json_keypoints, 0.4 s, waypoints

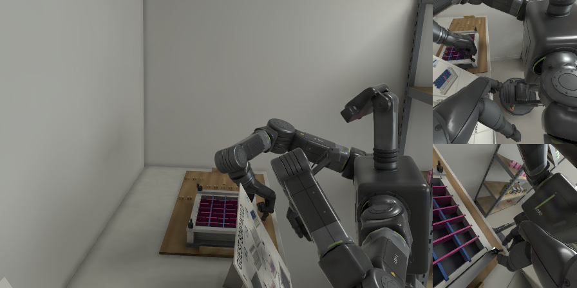R 376 22 115, 0 0 -100, -80 -60 0, 11, tips 15 29 124, 15 65 126, 7 44 74, -10 40 66, -21 39 59. L 178 264 201, -58 5 -82, -35 89 30, 96, tips 15 12 123, 21 -106 124, 4 -106 125, -13 -107 122, -28 -104 102. Base. Camera 201 1240 659, 24 -94 -25, -97 -26 4
{"right": {"points": [376.5, 21.9, 234.7, 388.4, 31.1, 114.7, 363.7, 12.9, 114.8], "thumb": [15.1, 28.8, 124.5], "index": [14.9, 65.0, 125.6], "middle": [6.5, 43.9, 73.9], "ring": [-9.7, 40.4, 65.7], "little": [-21.2, 39.1, 59.2]}, "left": {"points": [246.9, 258.3, 298.5, 157.5, 315.5, 217.9, 197.6, 212.2, 183.5], "thumb": [15.1, 12.0, 123.1], "index": [21.1, -105.7, 124.2], "middle": [4.0, -106.2, 125.3], "ring": [-12.5, -106.9, 121.5], "little": [-28.1, -104.4, 102.2]}, "base": [0.0, 0.0, 0.000]}

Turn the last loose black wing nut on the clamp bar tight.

{"right": {"points": [376.7, 20.7, 214.9, 389.3, 28.8, 94.9, 363.6, 12.3, 94.9], "thumb": [15.4, 29.2, 124.5], "index": [15.0, 65.5, 125.5], "middle": [6.4, 43.9, 73.5], "ring": [-9.7, 40.4, 65.2], "little": [-21.0, 39.1, 59.3]}, "left": {"points": [247.1, 257.1, 298.4, 157.8, 314.5, 217.7, 197.8, 211.2, 183.3]}, "base": [0.0, -0.1, 0.000]}
